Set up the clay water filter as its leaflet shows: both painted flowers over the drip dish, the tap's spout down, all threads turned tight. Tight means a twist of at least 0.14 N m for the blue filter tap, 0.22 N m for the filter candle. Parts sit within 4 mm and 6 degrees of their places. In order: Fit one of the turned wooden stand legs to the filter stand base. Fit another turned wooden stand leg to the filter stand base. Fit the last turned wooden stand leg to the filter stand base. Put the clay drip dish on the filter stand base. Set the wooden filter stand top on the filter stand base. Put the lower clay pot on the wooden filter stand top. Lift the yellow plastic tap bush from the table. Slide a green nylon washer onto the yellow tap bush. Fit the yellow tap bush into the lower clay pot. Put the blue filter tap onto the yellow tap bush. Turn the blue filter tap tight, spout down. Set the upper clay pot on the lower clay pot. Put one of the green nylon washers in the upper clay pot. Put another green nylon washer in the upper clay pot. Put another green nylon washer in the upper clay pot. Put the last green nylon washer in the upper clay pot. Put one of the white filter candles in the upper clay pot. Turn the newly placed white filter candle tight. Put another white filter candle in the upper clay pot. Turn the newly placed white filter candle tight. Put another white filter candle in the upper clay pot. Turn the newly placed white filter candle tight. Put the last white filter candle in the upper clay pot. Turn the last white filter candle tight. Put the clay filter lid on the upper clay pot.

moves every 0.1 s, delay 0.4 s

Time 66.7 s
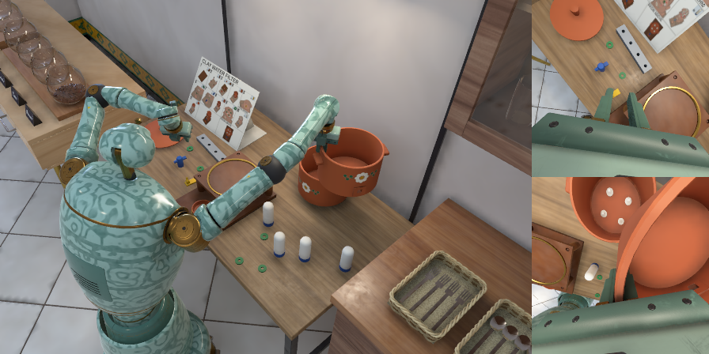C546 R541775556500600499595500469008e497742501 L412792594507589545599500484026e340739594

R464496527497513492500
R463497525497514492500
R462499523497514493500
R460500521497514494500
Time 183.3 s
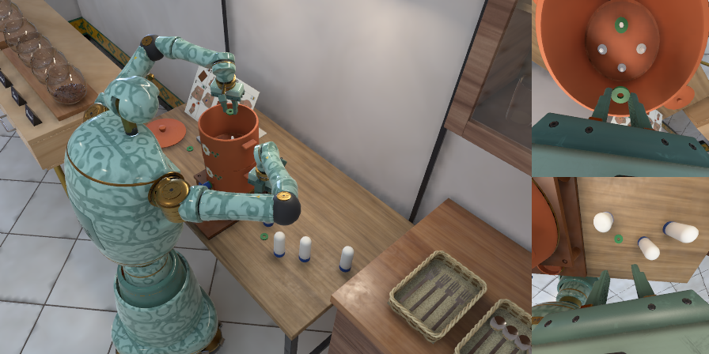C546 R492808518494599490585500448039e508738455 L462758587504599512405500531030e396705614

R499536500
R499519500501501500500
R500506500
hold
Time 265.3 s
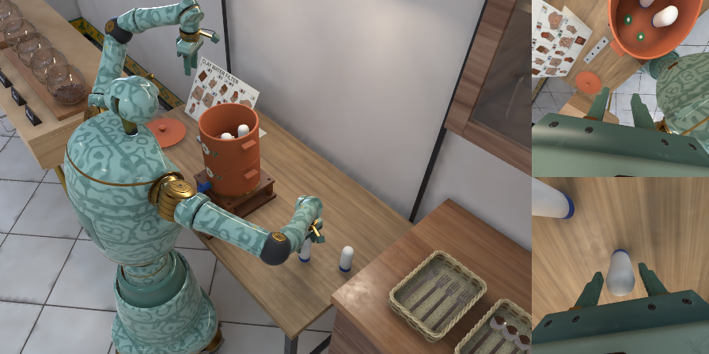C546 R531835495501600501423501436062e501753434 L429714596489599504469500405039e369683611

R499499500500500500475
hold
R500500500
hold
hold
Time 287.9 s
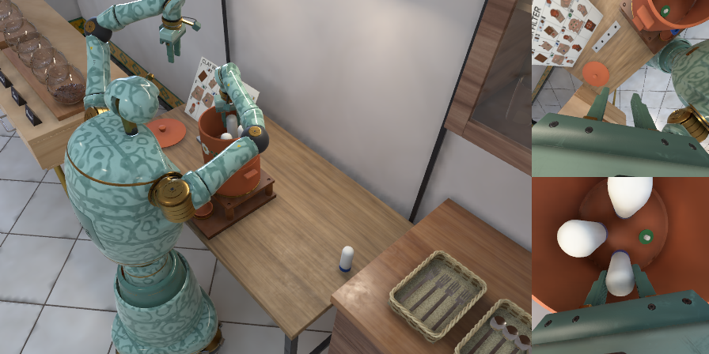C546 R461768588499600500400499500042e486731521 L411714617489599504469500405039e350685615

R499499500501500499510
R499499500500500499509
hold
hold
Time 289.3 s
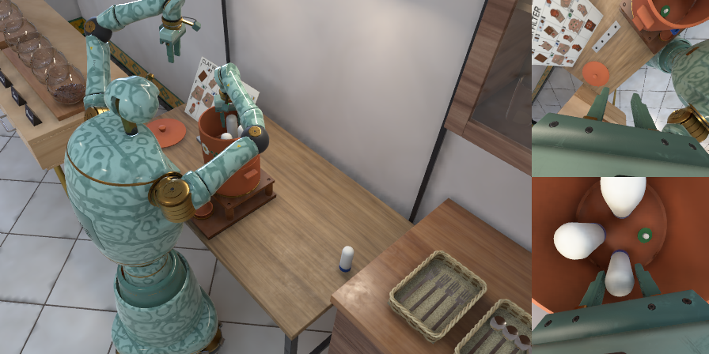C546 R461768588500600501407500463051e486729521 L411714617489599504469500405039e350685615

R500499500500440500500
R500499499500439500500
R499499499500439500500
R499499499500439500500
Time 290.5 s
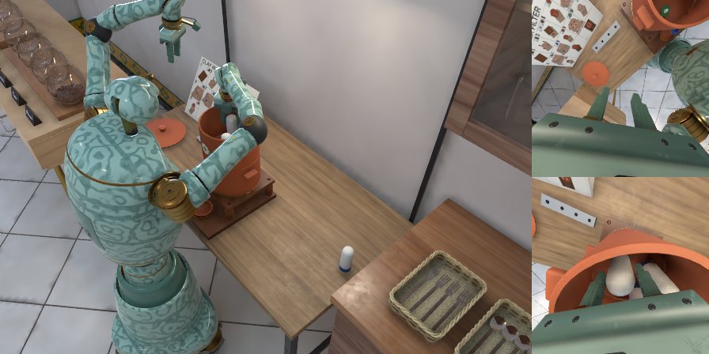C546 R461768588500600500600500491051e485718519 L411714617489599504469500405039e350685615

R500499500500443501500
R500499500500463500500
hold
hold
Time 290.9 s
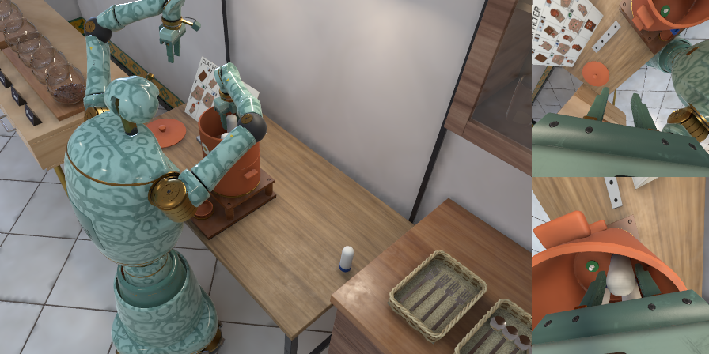C546 R461768588500600500570500571051e484715518 L411714617489599504469500405039e350685615

hold
R499500499500500500487
hold
hold
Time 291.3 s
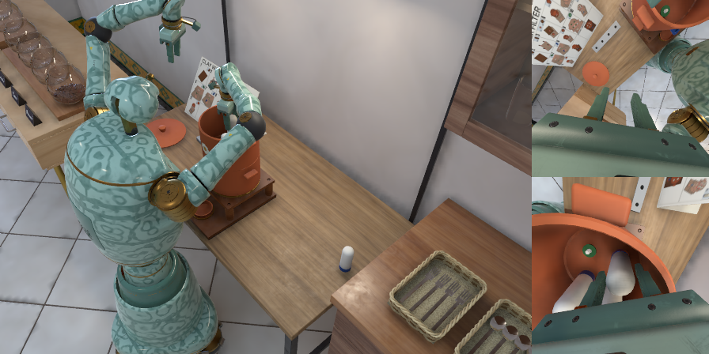C546 R461768588500600500543500590051e484714518 L411714617489599504469500405039e350685615

hold
R499500499500500500495
hold
R499500499500512500500
R499500499500534500500
R499500499500549500500
R499500499500554500500e502508502
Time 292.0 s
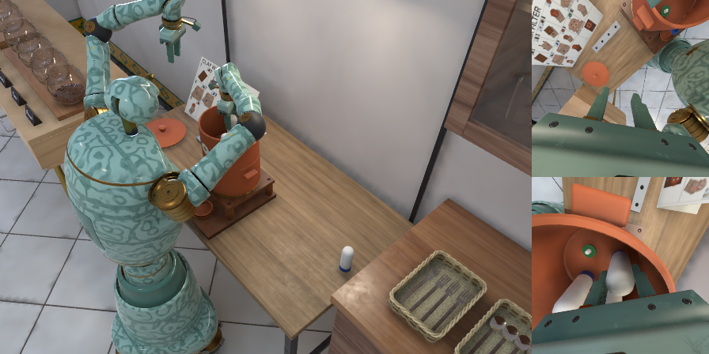C546 R461768588500600501543499590041e484714518 L411714617489599504469500405039e350685615

R499500499500555500500
R500500499500555500500
R499500500501555500500
R499500500501555500500
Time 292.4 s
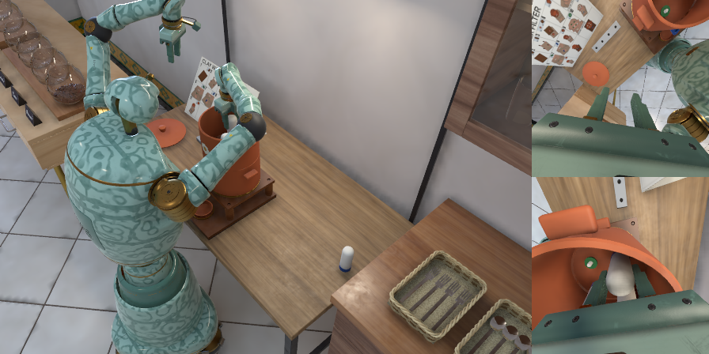C546 R461768588500600500587500549041e484716518 L411714617489599504469500405039e350685615

R500500499500554500500
R500500500500555500500
R500500499500555500500
R500500499500555499500e502510501
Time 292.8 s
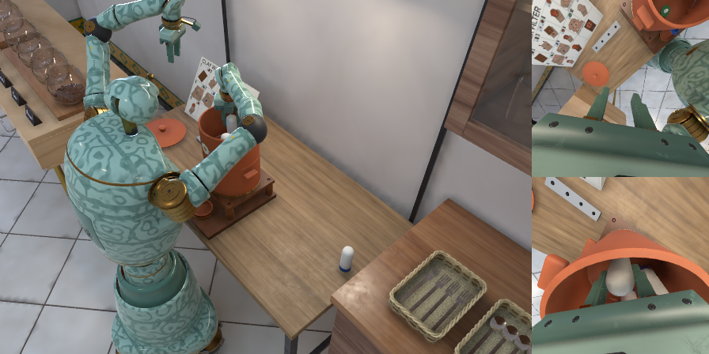C546 R461768588500600500596500471041e485718519 L411714617489599504469500405039e350685615

R499500500500555499500
R499500500500556500500
R499500499500555500500
R500500499500555500500
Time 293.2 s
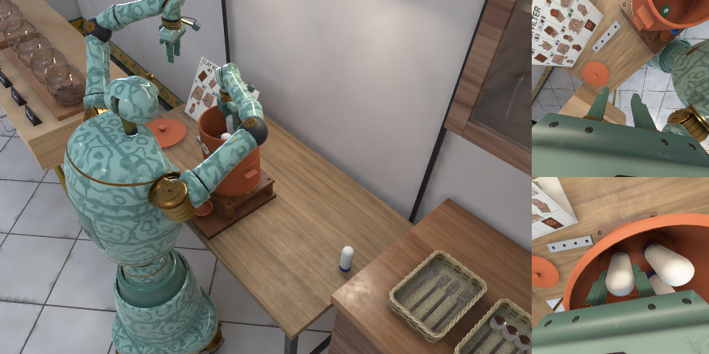C546 R461768588500600500546501411041e486721519 L411714617489599504469500405039e350685615

R500500499501554500500
R499500500501555500500
R499500500501555500500
R499500499500556500500
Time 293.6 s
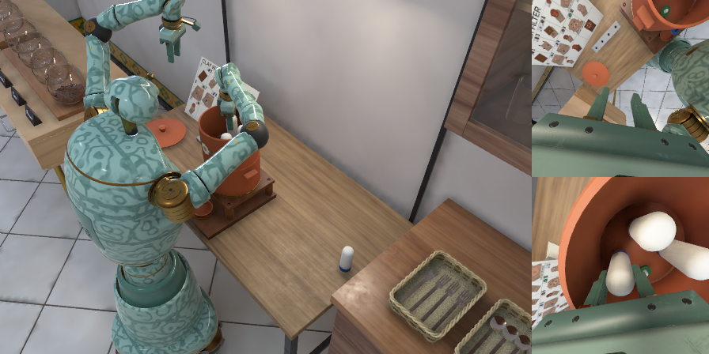C546 R461768588500600500467500406041e486724520 L411714618489599504469500405039e350685615

R500499499500545500500
R500499499500523500506
R499499499501508500500
R499499499500502500504
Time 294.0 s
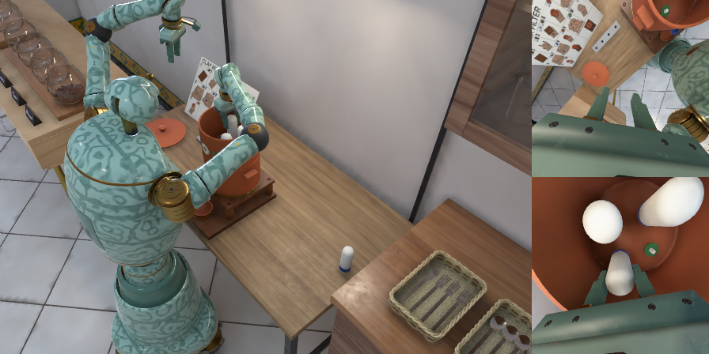C546 R461768588499600500410500457041e486728521 L411714617489599504469500405039e350685615

hold
hold
hold
hold
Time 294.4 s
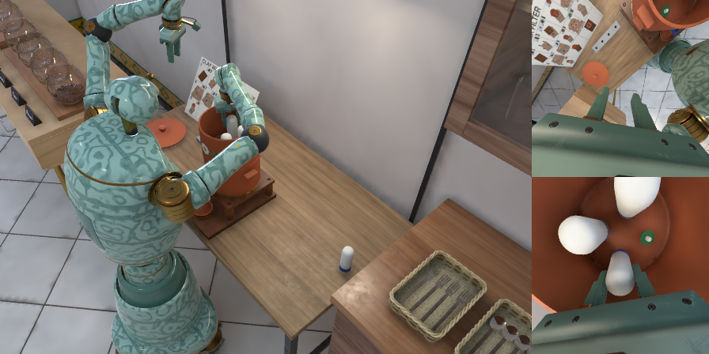C546 R461768588499600500403500476042e486729521 L411714617489599504469500405039e350685615

R499499499500501500510
R499499499500501500508
hold
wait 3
R500485500
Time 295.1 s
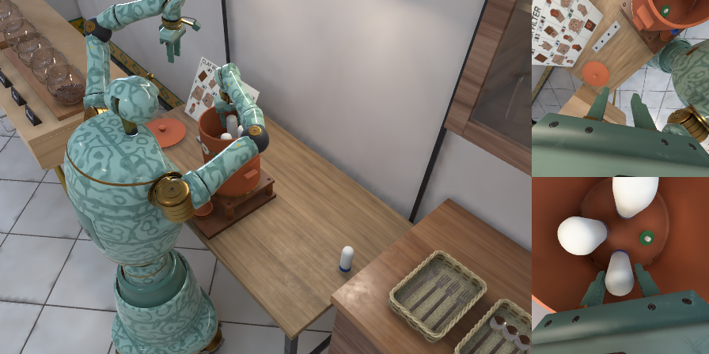C546 R461768588499600500403499476050e486729521 L411714617489599504469500405039e350685615

R500469500e495482500
R500458499e492474501
R502455499
R513452498500503500500
R526451496500506500500
R540459492501508501500
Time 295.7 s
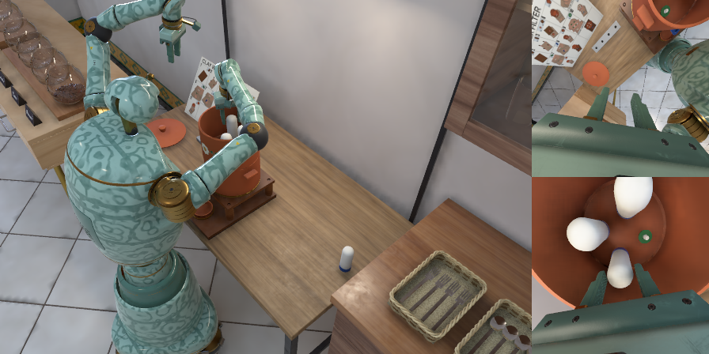C546 R461760588499600500403499477050e484722521 L411714617489599504469500405039e350685615

R549471489501510501500
R555482485500511501500
R557490482500512501500
R556498478500512501500
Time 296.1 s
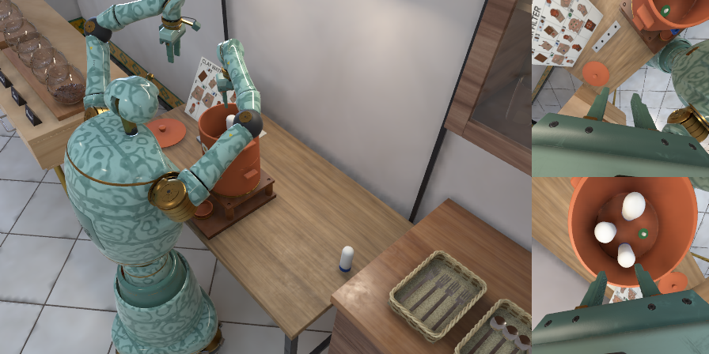C546 R469740587499600501402499482050e481709518 L411714617489599504469500405039e350685615

R556504475500512501500
R554509472500513500500
R552513469500513500500
R548516467500512500500
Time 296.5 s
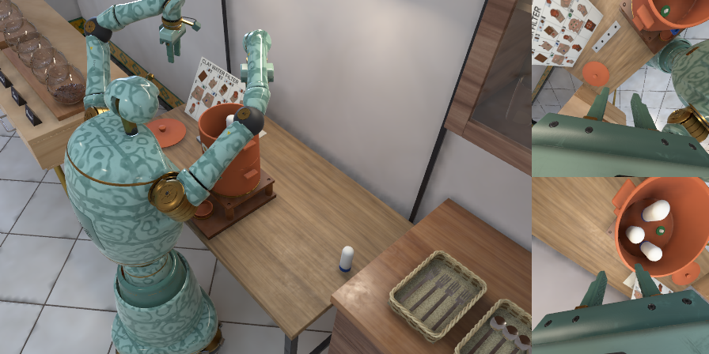C546 R492733580496600502400496498050e485706512 L411714617489599504469500405039e350685615

R546519465500512500500
R544522463500512500500
R540524461500511500500
R538526459500511500500
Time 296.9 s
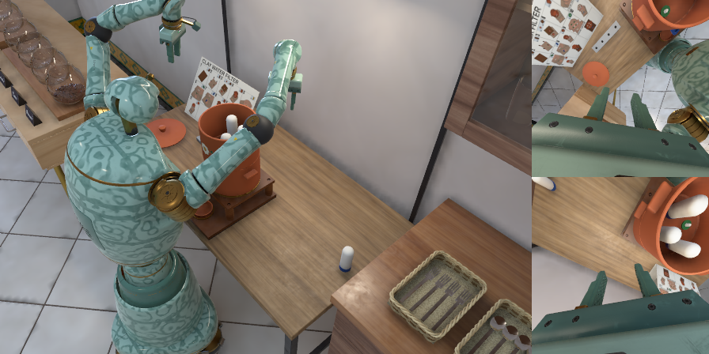C546 R515737569495600503401495516050e493709503 L411714617489599504469500405039e350685615

R535528458500511500500
R532529458500511500500
R530530457500511500500e513522468
R528531456499510500500e509525467
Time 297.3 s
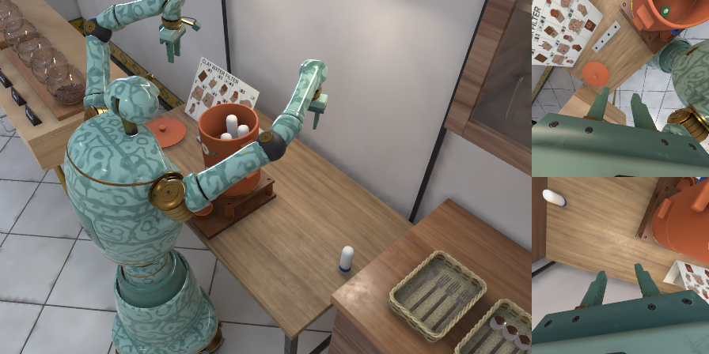C546 R533747553495600504406494533050e502716490 L411714617489599504469500405039e350685615

R525533455499510499500e508523467
R523535455499510499500
R520535455499510499500
R518537455499510499500
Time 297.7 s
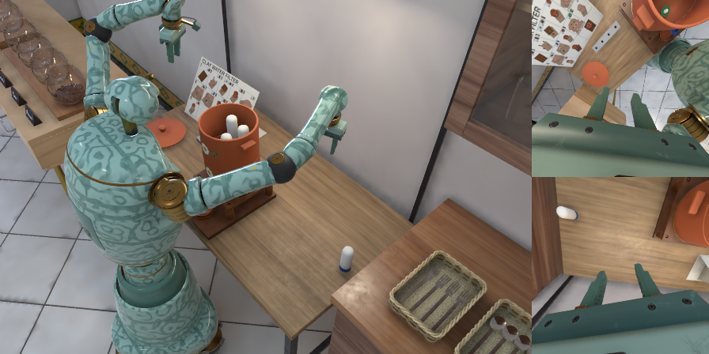C546 R548760536496600505412494548050e507725476 L411714617489599504469500405039e350685615

R517538455499509499500
R514540455499509499500
R512541457499509499500
R510542459499508499500
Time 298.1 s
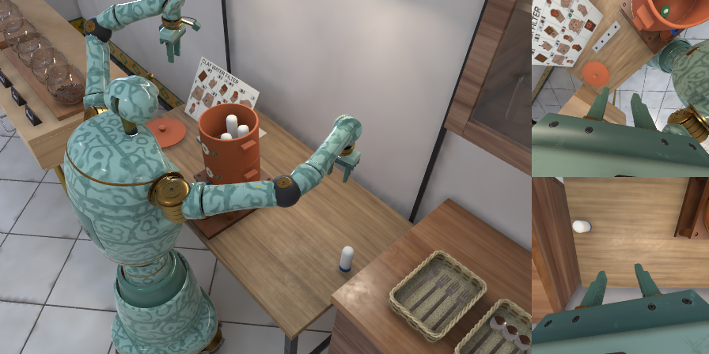C546 R558775517497600504420496560050e509734462 L411714617489599504469500405039e350685615

R508545461499507499500
R506545467499506499500
R504545472499505499500
R502539482500504499500
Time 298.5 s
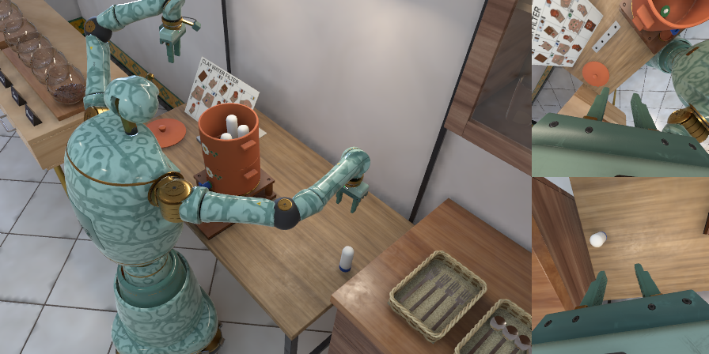C546 R564793498499600503429497570050e507743451 L411714617489599504469500405039e350685615

R501531490
R501517496
R500505499
hold
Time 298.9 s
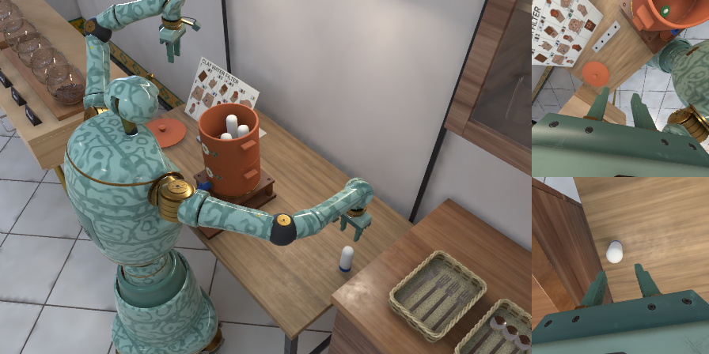C546 R567812485500600501435499576050e505751446 L411714617489599504469500405039e350685615

hold
R500511500500500500512
R500522500
R499527501
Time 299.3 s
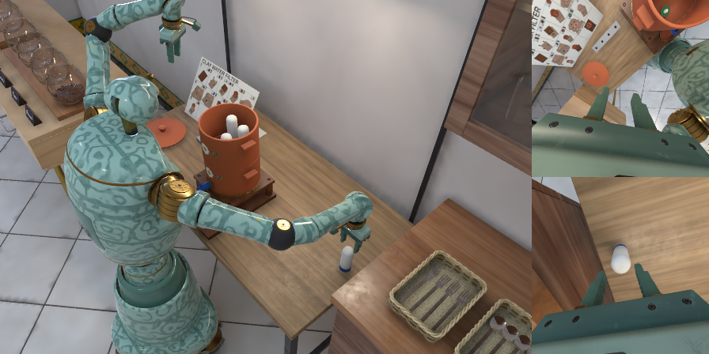C546 R567819484500600502436499577050e505753446 L411714617489599504469500405039e350685615

R500525500
R500524500
R500521499
R500513500
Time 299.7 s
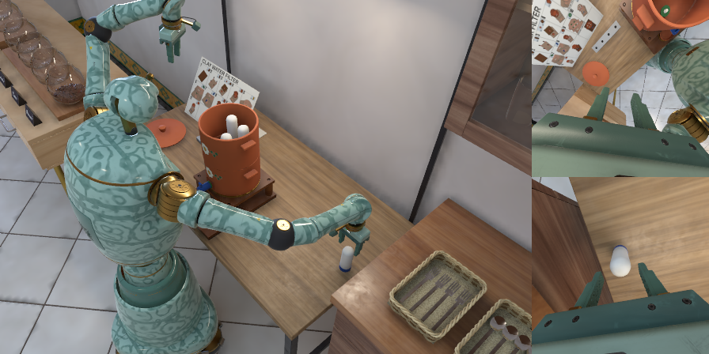C546 R567825484500600502436499577062e505757448 L411714617489599504469500405039e350685615

hold
hold
hold
R500499500500500500476
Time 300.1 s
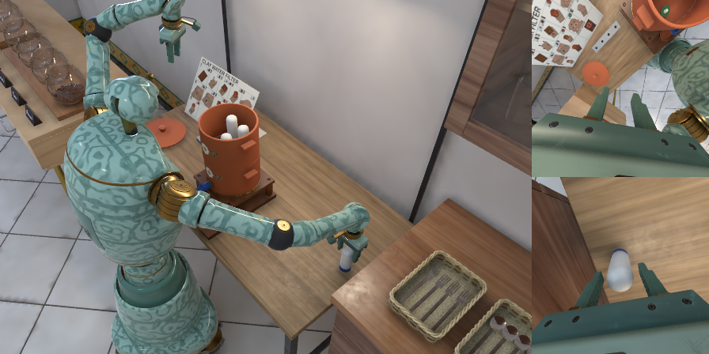C546 R567835484500600502436499577062e505761451 L411714617489599504469500405039e350685615

hold
hold
hold
hold
R499500500500500500494
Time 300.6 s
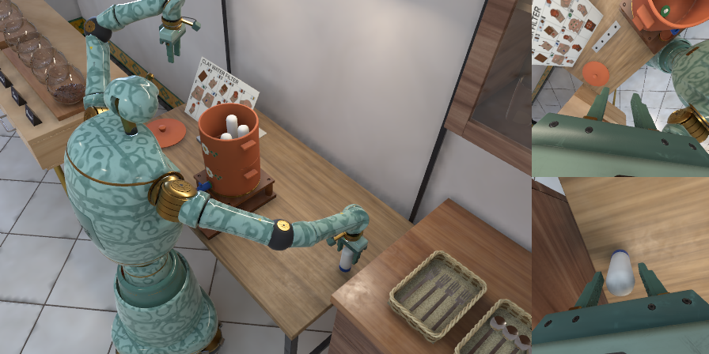C546 R567835484500600502436499577047e505761452 L411714617489599504469500405039e350685615

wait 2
R499482499500499500500
R499463499500497500500
R500445499500495500500
R499438500500493500500
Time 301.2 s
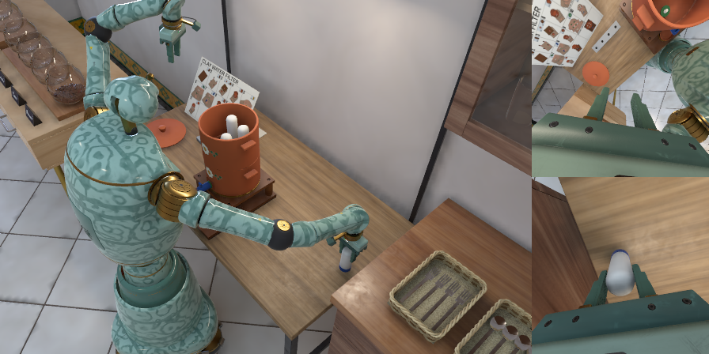C546 R567835484500600501436499577042e505761451 L411714617489599504469500405039e350685615

R499434500500492500500
R499435500500491501500
R499435500500491501500
R497435501500489500500
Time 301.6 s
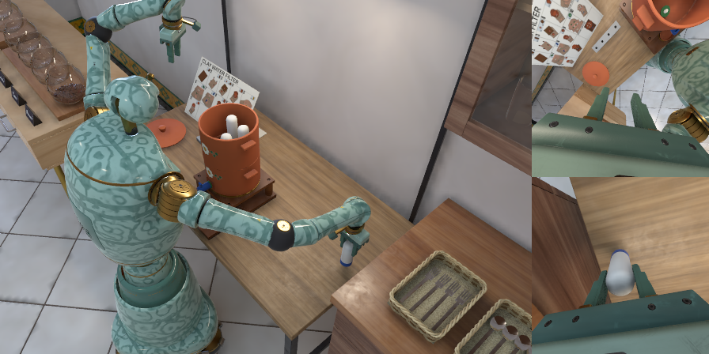C546 R567819484501600501432500573042e505752445 L411714617489599504469500405039e350685615

R488436504500481500500
R478441508500472500500
R465452514500462500500
R455463518500454501500
